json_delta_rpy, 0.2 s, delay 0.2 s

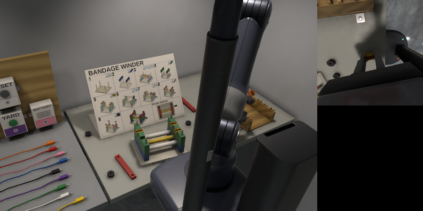R 270 -267 44, 0 0 -100, -97 -24 0, 27. Base. Camera -409 462 851, 71 -39 -59, -46 -89 4

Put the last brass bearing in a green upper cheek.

{"arm": {"position": {"x": 7.5, "y": 41.7, "z": 19.6}, "rotation": {"roll": -0.2, "pitch": 0.0, "yaw": 7.3}, "grip": 0.00}}
